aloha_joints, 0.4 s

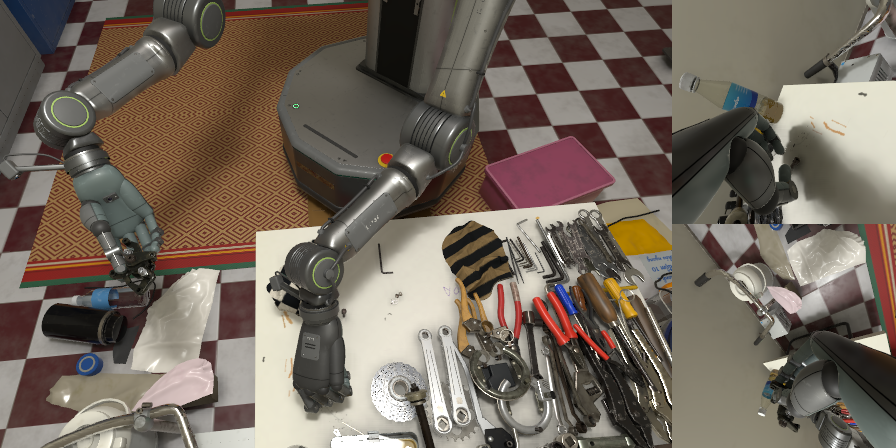R joints 45 -4 55 47 -68 121, 802 84 249, 36 93 1, -3 2 -100, 2, tips 17 44 148, 25 63 149, 4 63 148, -15 61 144, -33 62 130. L joints 24 9 65 -29 -62 26, 697 411 22, -11 40 -91, -94 -34 -4, 8, tips 21 -37 126, 21 -74 127, 7 -52 85, -12 -48 76, -26 -47 69. Torso joints 392. Camera 807 519 830, -40 -34 -85, -64 77 -1
[0.426, 0.150, 1.136, -0.508, -1.090, 0.445, 0.07, 0.021, -0.037, 0.126, 0.021, -0.074, 0.127, 0.007, -0.052, 0.085, -0.012, -0.048, 0.076, -0.026, -0.047, 0.069, 0.791, -0.064, 0.965, 0.821, -1.190, 2.118, 0.01, 0.017, 0.044, 0.148, 0.025, 0.063, 0.149, 0.004, 0.063, 0.148, -0.015, 0.061, 0.144, -0.033, 0.062, 0.130, 0.392]

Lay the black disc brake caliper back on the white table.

[0.426, 0.139, 1.345, -0.479, -1.278, 0.340, 0.09, 0.021, -0.035, 0.128, 0.021, -0.075, 0.130, 0.007, -0.052, 0.088, -0.012, -0.048, 0.079, -0.026, -0.047, 0.071, 0.791, -0.064, 0.965, 0.822, -1.190, 2.118, 0.00, 0.019, 0.082, 0.129, 0.023, 0.040, 0.138, 0.005, 0.054, 0.143, -0.014, 0.056, 0.141, -0.033, 0.062, 0.130, 0.392]
